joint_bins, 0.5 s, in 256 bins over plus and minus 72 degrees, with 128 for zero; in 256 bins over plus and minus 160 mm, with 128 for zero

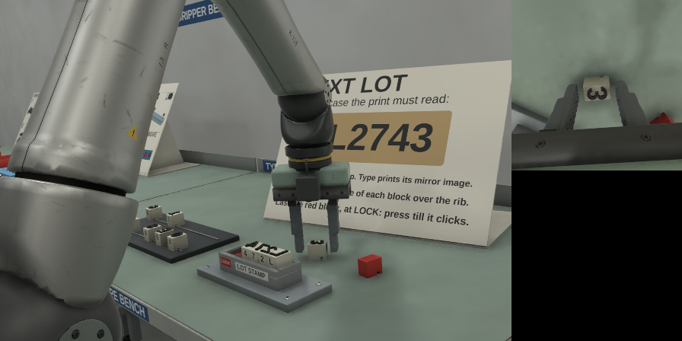R joints -13 24 9 106 -5 50 -12, 498 168 874, 0 0 -100, 59 -81 0, 41. Torso joints 417. Camera -65 -405 1150, 61 77 -19, 76 -64 -10

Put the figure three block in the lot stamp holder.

128 126 128 127 128 131 128 3 128
